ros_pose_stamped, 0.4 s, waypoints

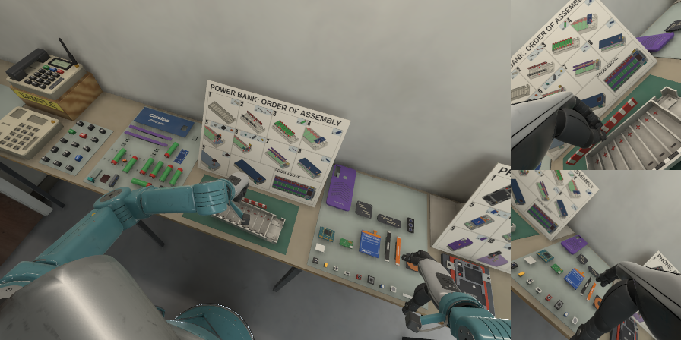R 400 -430 1006, 0 0 -100, 100 0 0, 96, tips 15 -12 123, 21 106 124, 4 106 125. L 504 25 922, 2 -3 -100, -100 5 -2, 0, tips 15 -41 125, 20 -54 125, 5 -54 125. Base. Camera 202 -95 1620, 50 13 -86, 33 -94 5
right_pose: {position: {x: 0.3996, y: -0.4301, z: 1.0065}, orientation: {x: 0.707, y: 0.707, z: 0.000, w: 0.001}}
right_gripper: {position: 0.0960}
right_thumb: {thumb_x: 0.0150, thumb_y: -0.0120, thumb_z: 0.1231}
right_index: {index_x: 0.0212, index_y: 0.1056, index_z: 0.1242}
right_middle: {middle_x: 0.0041, middle_y: 0.1063, middle_z: 0.1253}
left_pose: {position: {x: 0.5042, y: 0.0252, z: 0.9220}, orientation: {x: 0.687, y: -0.726, z: 0.016, w: 0.004}}
left_gripper: {position: 0.0000}
left_thumb: {thumb_x: 0.0151, thumb_y: -0.0411, thumb_z: 0.1245}
left_index: {index_x: 0.0202, index_y: -0.0540, index_z: 0.1250}
left_middle: {middle_x: 0.0049, middle_y: -0.0541, middle_z: 0.1254}
base: {forward: 0.0000, left: 0.0000, turn_left: 0.000}

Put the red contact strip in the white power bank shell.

right_pose: {position: {x: 0.3996, y: -0.4298, z: 1.0066}, orientation: {x: 0.707, y: 0.707, z: 0.000, w: 0.001}}
left_pose: {position: {x: 0.4993, y: -0.0001, z: 0.9169}, orientation: {x: 0.685, y: -0.728, z: 0.019, w: 0.001}}
left_thumb: {thumb_x: 0.0171, thumb_y: -0.0617, thumb_z: 0.1159}
left_index: {index_x: 0.0202, index_y: -0.0435, index_z: 0.1209}
left_middle: {middle_x: 0.0050, middle_y: -0.0464, middle_z: 0.1217}
base: {forward: 0.0000, left: 0.0002, turn_left: 0.000}
